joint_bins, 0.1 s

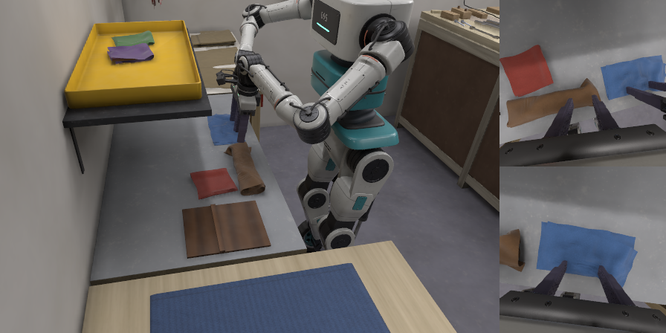R joints 67 48 -97 117 -123 74 -104, 395 -185 25, 14 0 -99, -2 -100 0, 76. L joints 55 22 -69 106 57 -95 69, 419 26 95, 10 -14 -98, -9 -99 13, 46. Torso joints 403. Base. Camera 657 1172 756, -19 -80 -56, -97 22 1

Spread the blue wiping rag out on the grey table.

129 129 129 128 130 129 127 140 130 127 126 126 129 128 119 92 128 128 128 128
